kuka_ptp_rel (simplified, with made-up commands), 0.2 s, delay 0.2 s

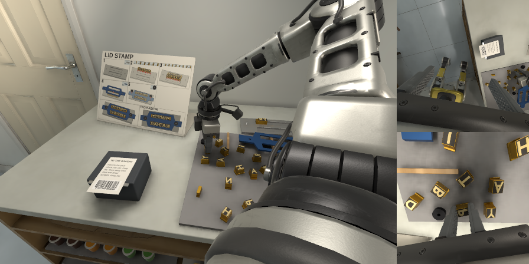R joints -12 117 -18 108 -70 54 -31, 332 -466 892, 0 0 -100, -66 75 0, 21. L joints 150 -12 -130 44 -16 106 -135, 402 -42 1276, 0 0 -100, 0 -100 0, 110. Torso joints 388. Base. Head -55 35. Camera 91 -72 1278, 47 -67 -58, -82 -58 0

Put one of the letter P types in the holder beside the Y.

R: PTP_REL {A1 3.56, A2 1.45, A3 -1.05, A4 0.05, A5 2.28, A6 2.36, A7 -1.50}
R: GRIP(12.3)
L: PTP_REL {A1 -0.10, A2 -0.11, A3 -0.02, A4 -0.21, A5 -0.01, A6 0.08, A7 -0.01}
